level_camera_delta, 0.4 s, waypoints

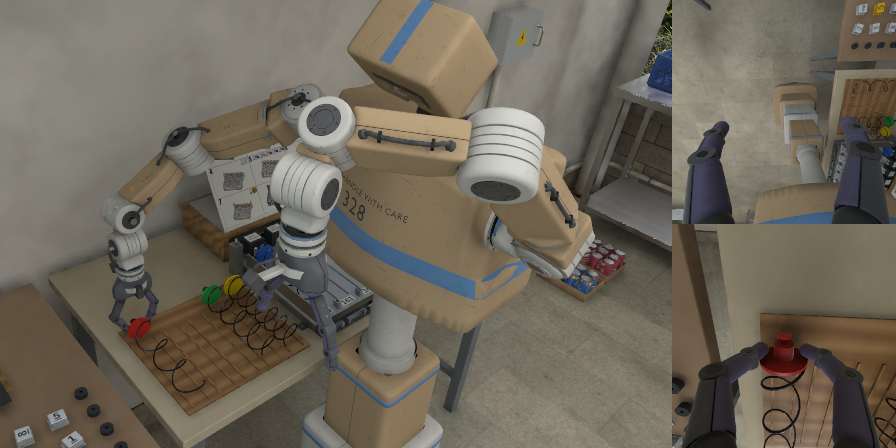R -384 1067 1123, 0 100 0, 73 0 69, 36, tips 0 -26 146, 0 26 147. L 0 610 648, 0 100 0, -69 0 72, 126, tips 0 75 146, 0 -74 147. Base. Camera 1105, 5 55 83, 100 -9 0

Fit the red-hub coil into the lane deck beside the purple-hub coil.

R500501499500500500485t500508500i500490499 L500500500
